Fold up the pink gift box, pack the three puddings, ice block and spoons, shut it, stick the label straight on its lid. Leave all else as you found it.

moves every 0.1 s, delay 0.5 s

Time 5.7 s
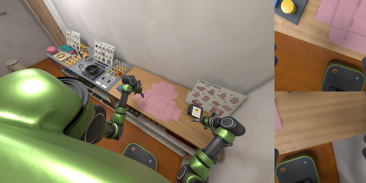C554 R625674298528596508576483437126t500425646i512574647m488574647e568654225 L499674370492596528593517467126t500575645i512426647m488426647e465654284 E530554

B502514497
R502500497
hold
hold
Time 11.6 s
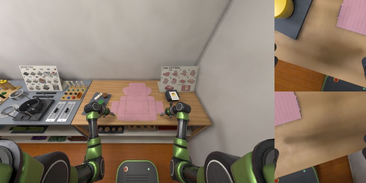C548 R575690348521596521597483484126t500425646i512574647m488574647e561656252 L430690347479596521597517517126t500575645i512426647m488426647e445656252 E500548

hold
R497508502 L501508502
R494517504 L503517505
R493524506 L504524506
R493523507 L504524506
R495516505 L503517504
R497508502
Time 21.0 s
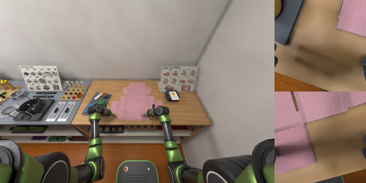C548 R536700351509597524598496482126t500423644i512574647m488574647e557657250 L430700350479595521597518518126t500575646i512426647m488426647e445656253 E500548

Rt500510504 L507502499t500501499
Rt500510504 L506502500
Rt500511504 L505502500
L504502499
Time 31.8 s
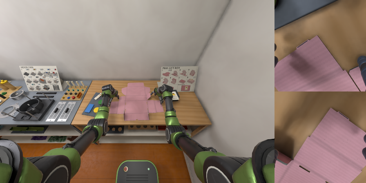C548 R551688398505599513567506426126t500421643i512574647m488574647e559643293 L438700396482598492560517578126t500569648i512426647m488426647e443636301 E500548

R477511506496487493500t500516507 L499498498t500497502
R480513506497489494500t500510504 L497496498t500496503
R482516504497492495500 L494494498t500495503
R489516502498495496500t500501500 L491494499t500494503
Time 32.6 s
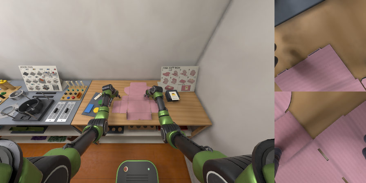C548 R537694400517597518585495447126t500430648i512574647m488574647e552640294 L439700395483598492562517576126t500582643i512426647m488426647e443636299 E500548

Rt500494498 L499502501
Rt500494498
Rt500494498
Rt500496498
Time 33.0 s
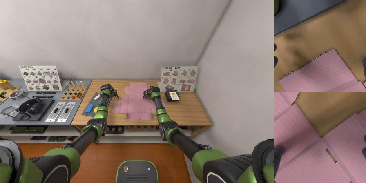C548 R534699401519596518587492451125t500431648i512574647m488574647e550639296 L436699395483598492562517576126t500576645i512426647m488426647e442636300 E500548

hold
hold
hold
R499507497
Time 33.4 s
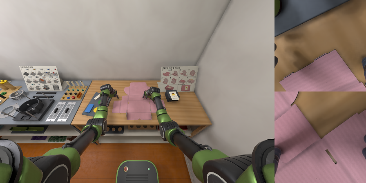C548 R533700402517597520587494451126t500427646i512574647m488574647e550639297 L435700395483598491562517576126t500575646i512426647m488426647e442635301 E500548

hold
Rt500499500
Rt500500501
Rt500500501
Rt500500499
Rt500500499
R500508497497500497500 L505501502
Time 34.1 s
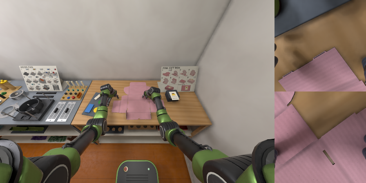C548 R533700402517597520587495451126t500424645i512574647m488574647e551639297 L435700395483598492562517576126t500575646i512426647m488426647e442636301 E500548

L513503505500499500500
L519503506
L517503504
L513502501
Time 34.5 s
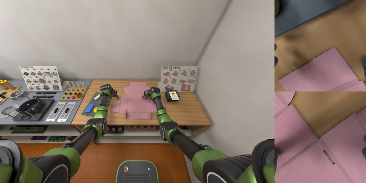C548 R533700402517597520587495451126t500424645i512574647m488574647e550639297 L435700395483598492562517576126t500575646i512426647m488426647e442636301 E500548

Rt500501501 L509501500
L508501499
L507501499
Rt500501501 L506501499
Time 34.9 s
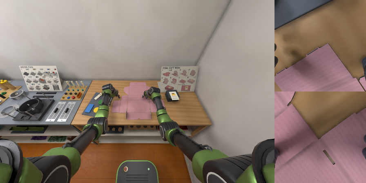C548 R533700402517597520587495451126t500424645i512574647m488574647e551639297 L439700397483598491562517577126t500575646i512426647m488426647e443634302 E500548

hold
L504500499
L503498499
L503495498t500503499
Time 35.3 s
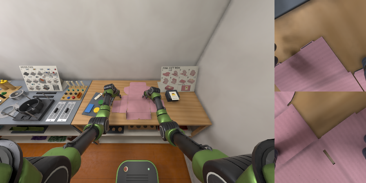C548 R533700402517597520587495451126t500424645i512574647m488574647e551639297 L443700397483598492561517577126t500575646i512426647m488426647e445634302 E500548

L502492498500501499500
L502492498501501496500t500504498
L502493498502501494500
L502494497504501491500t500504498
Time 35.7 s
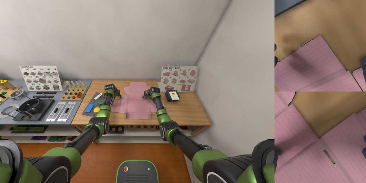C548 R534700402517597520587495451126t500425646i512574647m488574647e551639297 L443700397483598492561517578126t500573646i512426647m488426647e445634302 E500548

L503494497505501490500t500505498
Rt500501500 L507495497505501489500
L511495498505502489500
L518495498504502492500t500505497
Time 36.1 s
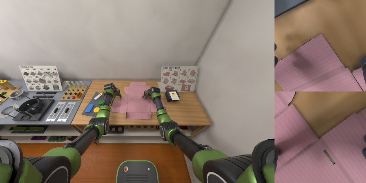C548 R534700402517597520587495451126t500425646i512574647m488574647e551639297 L443698397485599493560515578126t500573646i512426647m488426647e445635301 E500548

L526495498503502496500t500506497
L532494499503504502500t500507497
L532490502505507508500t500504498
L527490503507510511500t500502499
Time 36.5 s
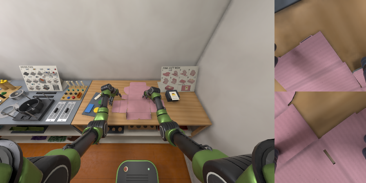C548 R534700402517597520587495451126t500425646i512574647m488574647e551639297 L444696397495600498561504579126t500573646i512426647m488426647e443638298 E500548

Rt500501500 L522494503508510511500
L518496503508509509500t500499501
Rt500501501 L516497502508508508500t500498501
L517498503507509507500t500498501
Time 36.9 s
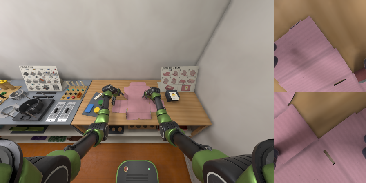C548 R533700402517597520587495451126t500424645i512574647m488574647e551639297 L452694397499600503563498578126t500578644i512426647m488426647e445640295 E500548

Rt500502501 L521501505504511505500t500498501
L523506507500513504500
L524510508498513504500
Rt500502501 L522514508497512504500
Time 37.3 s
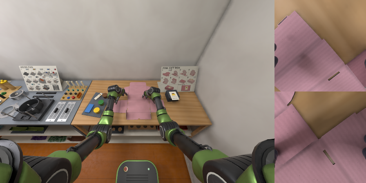C548 R533700402517597520587495451126t500424645i512574647m488574647e551639297 L459692398487598513571500571126t500578644i512426647m488426647e449641293 E500548

L519515506497509504500
L514516504497506504500
L509517502
L505515501
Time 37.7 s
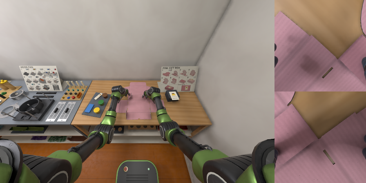C548 R533700402517597520587495451126t500425645i512574647m488574647e550639297 L466693400483597518579502561126t500575646i512426647m488426647e452641293 E500548

L502513500500501500500
L500512498
Rt500502502
hold
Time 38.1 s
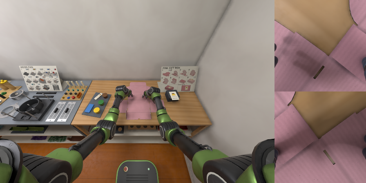C548 R533700402517597520587495451126t500425645i512574647m488574647e550639297 L472698402480597517585508553126t500575646i512426647m488426647e455637298 E500548

hold
hold
R508504503t500505500i500496500m500496500 L500504498t500496500i500504500m500504500
R514498507497498497500t500512499i500488500m500488500 L500499498t500488500i500512500m500512500
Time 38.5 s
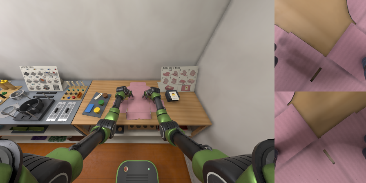C548 R534700403518596520587494450126t500425645i512574647m488574647e551639298 L473700404482597518585506552126t500575646i512426647m488426647e456637300 E500548

R516490507 L499491498i500512500m500512500
R514481504t500515501i500490499m500490499 L497482498t500486501i500511500m500511500
R510470499499502498500t500513500i500489499m500489499 L494470496499498502500t500487501i500511500m500511500
R510462495500505499500t500512500i500489500m500489500 L491462494499496502500t500488500i500511500m500511500
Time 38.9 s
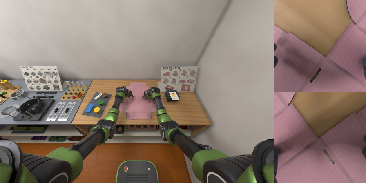C548 R533700403517597520587495450126t500425646i512574647m488574647e551639298 L473700404483597519585505552126t500575646i512426647m488426647e456637299 E500548

R513456493499508499500t500512500i500488500m500488500 L486456493499492502500t500488500i500511500m500511500
R516453493499509498500t500513500i500487500m500487500 L483454493499490502500t500489500i500511500m500511500
R513455493500506498500t500512500i500488500m500488500 L486459495t500489500i500511500m500511500
R507461492502500499500t500512500i500488500m500488500 L492468498t500489500i500511500m500511500
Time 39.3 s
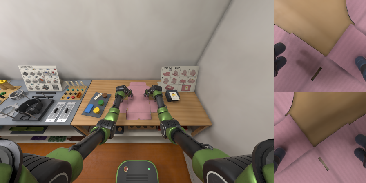C548 R538696403519597518587492452105t500438645i512559647m488559647e552637298 L472697402481597517585508552104t500562645i512441647m488441647e456637297 E500548

R500473488506492499500t500512500i500488500m500488500 L499478502500502500500t500489500i500512500m500512500
R496483484509486499500t500504500i500497500m500497500 L503485505500507499500t500496500i500502500m500502500
R495491480511482499500t500514498i500490499m500490499 L505491506501511499500t500491499i500507499m500507499
R494494479512481499500t500502500i500499500m500499500 L505497507501513499500t500496500i500504500m500504500
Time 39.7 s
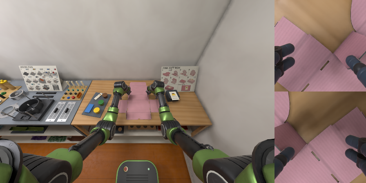C548 R542682402521596516583490445074t500453645i512544646m488544646e553638298 L468682400478596514580510559076t500547646i512454647m488454647e455638297 E500548

R495496479512481500500t500512498i500490499m500490499 L505501508501513498500t500493499i500506499m500506499
R494497479512481500500t500498501i500500501m500500501 L506503509501514498500t500482495i500515497m500515497
R495498478512481499500 L506503510501514498500t500495499i500503499m500503499
R494499477513481499500 L506503509502514498500t500505501i500497501m500497501
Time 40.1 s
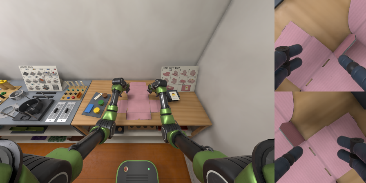C548 R542673398521595525588493452053t500464645i512534647m488534647e553641293 L467675401478597515582509557056t500537646i512464647m488464647e455637298 E500548

R494500474514483499500 L505502509502513498500
R493502471515484499500 L505503508502513498500
R493505467517486499500 L505503508501513498500i500499500m500499500
R493508463519488499500 L506503509501513497500
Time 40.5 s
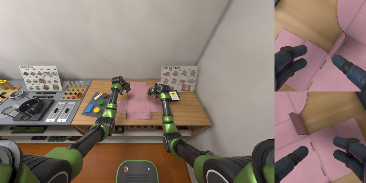C548 R541671392513590542596498472039t500472645i512528647m488528647e555647283 L469675404483597519590507543031t500523643i512475645m488475645e454635301 E500548

R492512459521492499500 L506502509502513497500
R492515456522495500500 L505503509502513498500
R491517454522498500500 L505502508502512498500
R492517456521499500500 L504502506501511498500
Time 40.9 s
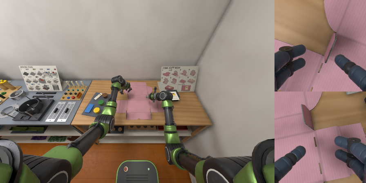C548 R538671384505582558600500492044t500469646i512530647m488530647e557653270 L471677408488597523596505529045t500531645i512470647m488470647e453632304 E500548

R494516462518500500500 L504501505501509498500
R496512470515500500500 L503501504501507499500
R498508481
R499504490 L500500501500502500500
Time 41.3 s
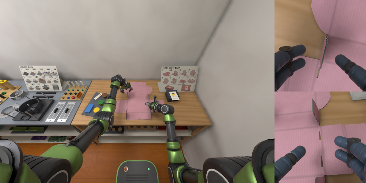C548 R535675371499565576600500502044t500469646i512530647m488530647e558657247 L473678412494596526599502514045t500532645i512470646m488470646e452629307 E500548

hold
R500500499501500500500
L500499499
hold
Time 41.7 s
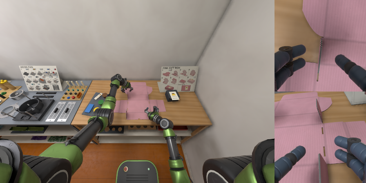C548 R533680359498549587600500502044t500469646i512530647m488530647e559656226 L475678414499596528600500504045t500532645i512470646m488470646e452625311 E500548

hold
hold
R500508499t500504500i500495500m500495500 L499507499t500496500i500504500m500504500
R500517499t500505500i500494500m500494500 L499515499i500505500m500505500
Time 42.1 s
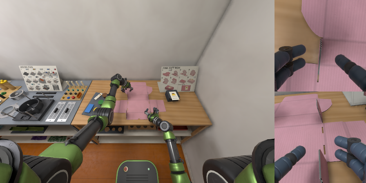C548 R533680358498547588600500502044t500469646i512530647m488530647e560655222 L475679414499596527600500503045t500532645i512470646m488470646e452624312 E500548

R501524499t500505500i500494500m500494500 L499522498t500496500
R502525500t500501499i500498499m500498499 L499522498t500496500i500505500m500505500
R504523500t500506498i500495498m500495498 L499521498t500498500i500501500m500501500
R505521499t500502500i500499500m500499500 L499518499t500490497i500508498m500508498
R504514499t500504500i500497500m500497500 L500512499t500497500i500502500m500502500
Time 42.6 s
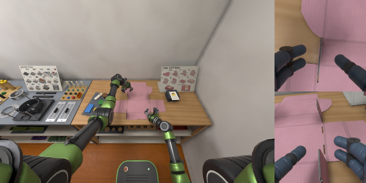C548 R533682358498547588600500502040t500470646i512528647m488528647e559655222 L474680414499596527600500503041t500530645i512471646m488471646e452624312 E500548

Rt500507499i500493499m500493499 Lt500491497i500507498m500507498
Rt500500501i500501500m500501500 Lt500503502i500498501m500498501
hold
Rt500496501
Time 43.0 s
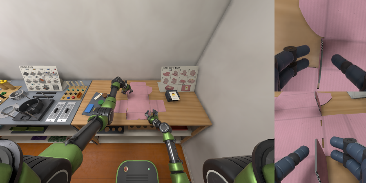C548 R534690358498546589600500502030t500476644i512522646m488522646e559655223 L474688414499596527600500503033t500526645i512476646m488476646e452624312 E500548

hold
hold
hold
hold
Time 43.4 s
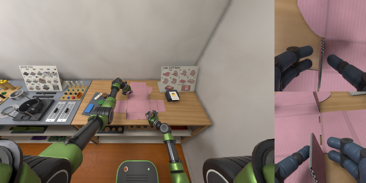C548 R535693358498546589600500502024t500479645i512520646m488520646e559655223 L474690414499596527600500503024t500521644i512480646m488480646e452623313 E500548

hold
Rt500505500i500496500m500496500 Lt500494500i500504500m500504500
hold
Rt500505500i500496500m500496500 Lt500494500i500505500m500505500
Rt500505500i500496500m500496500 Lt500494500i500505500m500505500
Rt500505500i500496500m500496500 Lt500494500i500505500m500505500
Rt500505500i500496500m500496500 Lt500494500i500505500m500505500
Rt500505500i500496500m500496500 Lt500494500i500505500m500505500
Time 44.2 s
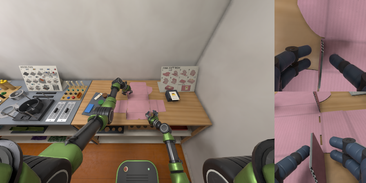C548 R535693358498547589600500502026t500478645i512521646m488521646e559655223 L474690414499596527600500503025t500521646i512479646m488479646e452623313 E500548

Rt500505500i500496500m500496500 Lt500494500i500505500m500505500
Rt500505500i500496500m500496500 Lt500494500i500505500m500505500
Rt500505500i500496500m500496500 Li500505500m500505500
Rt500505500i500496500m500496500 Lt500499500i500501500m500502500
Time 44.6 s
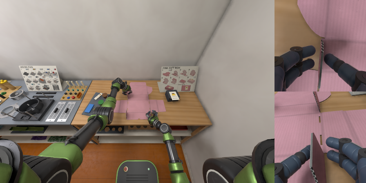C548 R535693358498547589600500502015t500484645i512517646m488517646e559655223 L474690414499596527600500503012t500514646i512485646m488485646e452623313 E500548

Ri500496500m500496500 L499499498t500488494i500508496m500508496
Rt500501500i500495500m500501500 Lt500478487i500516492m500516492
Rt500506497i500496498m500496498 Lt500471480i500523488m500522488
Rt500517490i500488494m500487494 Li500522488
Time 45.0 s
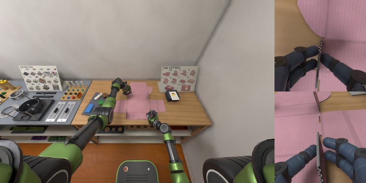C548 R535693358498547589600500502005t500490646i512512646m488512646e559655223 L474690414499596527600500503001t500508646i512490647m488490647e452623313 E500548

Rt500527483i500481490m500479490 Lt500473482i500523488m500522488
Rt500528482i500479489m500477489 Lt500474483
Rt500526483m500478489
hold
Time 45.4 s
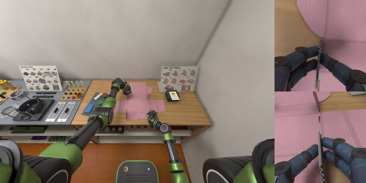C548 R535693358498547589600500502001t500492646i512509647m488511647e559655223 L474690414499596527600500503000t500505645i512491646m488491646e452623313 E500548

Ri500479489
hold
hold
R501500501496500500500 L501499496504500500500
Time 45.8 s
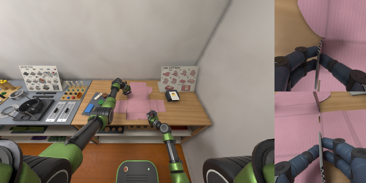C548 R535693358498547589600500502000t500495644i512509646m488509646e559655223 L474690414499596527600500503000t500505644i512491646m488492646e452623313 E500548

R502500504492500500500 L501499493508500500500
R502498507486500500500 L501498488513500500500
R501497509482500500500 L500497486516500500500
R501496512479500500500 L500496484519500500500
R501497513477500500500 L501496483521500500500
R501497514476500500500 L501496482522500500500
R500498514475500499500 L501497481522500500500
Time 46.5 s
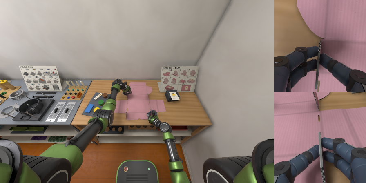C548 R535693359498551586600500502000t500495644i512508646m488509646e559656224 L474690413499595532600500503000t500505644i512491646m488492646e452626310 E500548

R500499514475500499500t500525484m500477488 L501498481523500501500
R500500514475500500500 L501499481522500501500
R500503514475500500500 L502501482517501500500
R500505514475501500500 L502502483511501500500
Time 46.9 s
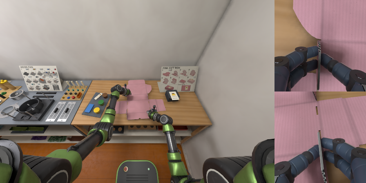C548 R536692362498569572600500502000t500495644i512508645m488510646e558657234 L474689409498586552600500503000t500505645i512491646m488492645e451639295 E500548

R500507514474501500500 L502504483506501500500
R500508513475500500500 L502506483504500500500
R500509512478500500500m500476487 L501508482
R500510511483500500500 L501510481501500499500
